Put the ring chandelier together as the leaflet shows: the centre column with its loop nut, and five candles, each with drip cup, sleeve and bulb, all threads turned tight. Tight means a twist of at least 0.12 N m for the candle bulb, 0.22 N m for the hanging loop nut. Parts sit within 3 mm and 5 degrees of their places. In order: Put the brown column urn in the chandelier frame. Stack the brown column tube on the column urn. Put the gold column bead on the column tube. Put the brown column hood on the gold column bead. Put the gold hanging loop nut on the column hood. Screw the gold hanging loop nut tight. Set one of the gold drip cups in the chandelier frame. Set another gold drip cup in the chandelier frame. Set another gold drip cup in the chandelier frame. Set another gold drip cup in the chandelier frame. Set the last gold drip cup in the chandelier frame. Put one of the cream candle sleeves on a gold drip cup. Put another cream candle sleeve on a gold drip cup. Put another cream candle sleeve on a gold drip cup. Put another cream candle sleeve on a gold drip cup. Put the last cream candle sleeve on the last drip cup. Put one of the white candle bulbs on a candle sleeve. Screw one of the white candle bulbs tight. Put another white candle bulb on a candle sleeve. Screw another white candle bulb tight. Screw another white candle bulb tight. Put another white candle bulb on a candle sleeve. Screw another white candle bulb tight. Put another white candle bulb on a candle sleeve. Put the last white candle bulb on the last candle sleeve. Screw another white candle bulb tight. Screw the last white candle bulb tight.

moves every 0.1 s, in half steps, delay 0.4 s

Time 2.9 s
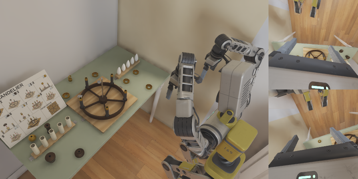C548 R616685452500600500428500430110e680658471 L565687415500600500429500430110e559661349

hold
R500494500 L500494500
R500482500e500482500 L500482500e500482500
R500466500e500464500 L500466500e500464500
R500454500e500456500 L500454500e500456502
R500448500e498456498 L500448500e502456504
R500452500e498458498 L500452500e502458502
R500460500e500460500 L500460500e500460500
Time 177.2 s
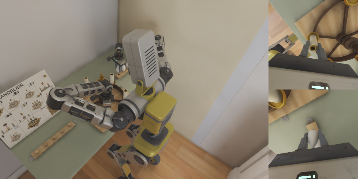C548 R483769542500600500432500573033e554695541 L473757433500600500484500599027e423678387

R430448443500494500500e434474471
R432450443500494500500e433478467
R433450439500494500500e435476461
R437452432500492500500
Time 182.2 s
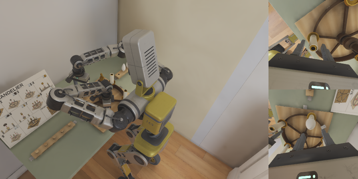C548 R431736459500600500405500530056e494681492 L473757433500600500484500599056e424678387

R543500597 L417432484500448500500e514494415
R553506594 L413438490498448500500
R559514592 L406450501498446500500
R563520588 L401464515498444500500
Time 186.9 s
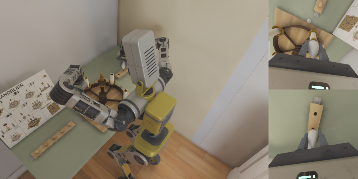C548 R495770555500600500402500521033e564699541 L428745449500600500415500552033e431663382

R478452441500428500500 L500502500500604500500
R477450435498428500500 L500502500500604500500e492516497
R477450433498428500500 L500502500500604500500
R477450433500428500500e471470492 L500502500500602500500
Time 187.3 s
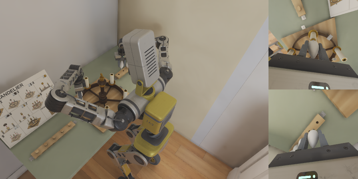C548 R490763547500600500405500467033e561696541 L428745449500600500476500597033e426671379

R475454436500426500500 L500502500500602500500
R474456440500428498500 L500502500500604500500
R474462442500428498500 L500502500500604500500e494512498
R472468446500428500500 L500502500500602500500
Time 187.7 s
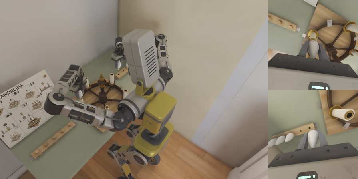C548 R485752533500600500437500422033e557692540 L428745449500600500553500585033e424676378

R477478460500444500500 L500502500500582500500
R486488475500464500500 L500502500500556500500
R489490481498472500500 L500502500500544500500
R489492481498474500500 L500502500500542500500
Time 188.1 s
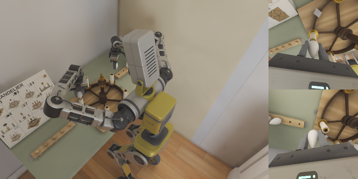C548 R480742519500600500488500401033e549687538 L428745449500600500597500522033e422679378

R489494481500476500500e474546506 L500502502500542500500
R493504488500484500500e477568512 L500502500500562500500e500504500
R498518498500494500500e486552507 L500502500500586500500
R500518500 L500502500500600500500
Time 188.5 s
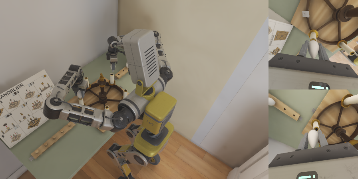C548 R476738512500600500522500403033e543685537 L428745449500600500596500473033e421682377

R500514500 L500502500500602500500
R500508500500498500500 L500502500500602500500
R500504500 L500502500500604500500e498508500
R500502500500500500500 L500502500500604500500
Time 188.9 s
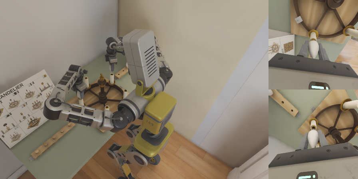C548 R474739510500600500534500406033e539695538 L428745449500600500573500431033e421683377

L500502500500604500500
L500502500500602500500
L500502500500602500500e498508500
L500502500500604500500
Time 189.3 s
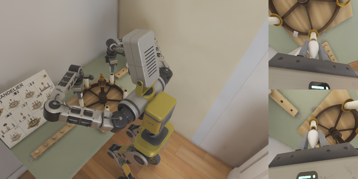C548 R474741509500600500535500406033e539697538 L428745449500600500503500400033e420686377

L500502500500602500500
L500502500500580500500
L500502500500552500500
L500502500500536500500
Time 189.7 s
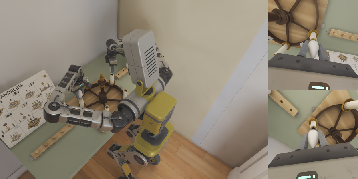C548 R474741509500600500535500406033e539697539 L428745449500600500431500428033e419689377

L500502500500532500500e500498500
L500502500500532500500
L500502502500534500500e492538505
L500502500500524500500e490556507
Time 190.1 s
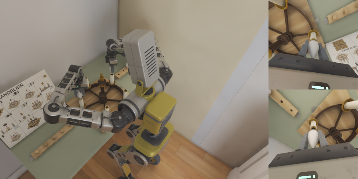C548 R474741509500600500535500406033e539697539 L428746449500600500402500479033e419691377

L500502500500510500500
hold
hold
hold
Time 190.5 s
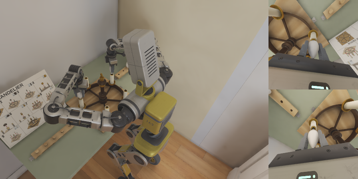C548 R474741509500600500535500406033e539696539 L428746449500600500400500505033e418694377

R500502500
R502506500
R502510500
R500512500
R500512500
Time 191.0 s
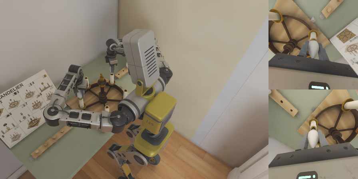C548 R474741509500600500535500406033e539696539 L428746449500600500400500509032e417698378

R500510500
R500510500
R500508500
hold
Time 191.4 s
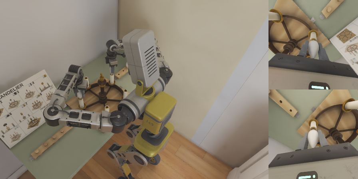C548 R474743509500600500535500406033e540697539 L428746449500600500400500509032e417698378

hold
L500502500500498500514
hold
L500502500500500500500
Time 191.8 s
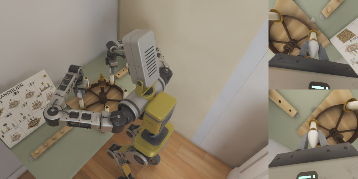C548 R474745509500600500535500406033e540698539 L428746449500600500400500509032e417698378

hold
R500500502500508500500 L500500500500492500500
R500500502500546500500 L498498500500454500500
R500500500500588500500 L500498500500412500500
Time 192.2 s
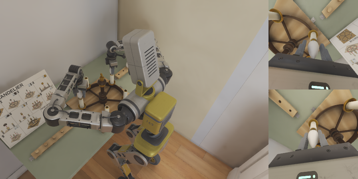C548 R474745509500600500535500406033e540698539 L428746449500600500400500509046e417698378

R500500500500608500500 L500500500500394500500
R500500500500610500500e504488500 L500500500500390500500
R500500500500610502500 L500500500500390500500
R500500500500610502500 L500500502500390500500
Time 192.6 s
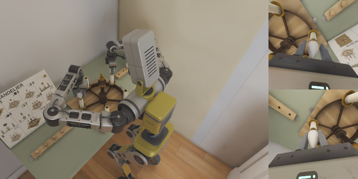C548 R474745509500600500512500401033e540698539 L428746449500600500401500485046e417698378

R500500500498610500500 L500500502500390500500
R500500500498610500500 L500500500500392500500e502488498
R500500500500610502500 L500500500500392500500
R500500500500610502500e506486500 L500500500500390500500
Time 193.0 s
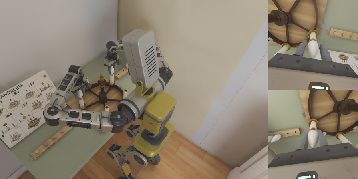C548 R474745509500600501434500425033e540696539 L428746448500600500445500416046e418697377

R500500500500610502500 L500500500500390500500
R500500498500610502500 L500500500500390500500
R500500500500608502500 L500500500500390500500
R500500500500608502500 L502500500500390500500e502488498
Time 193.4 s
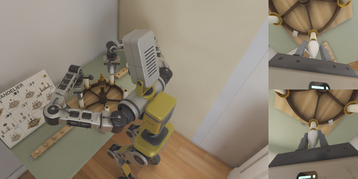C548 R474745509501600500400501499033e540696539 L428746449500600500525500403046e418695378

R500500500500610502500 L502500500500390500500
R498500500500610502500e504486498 L500498500500392500500
R498500500500610500500 L500500500500392500500
R498500500502610500500 L500500500500390500500e504484500
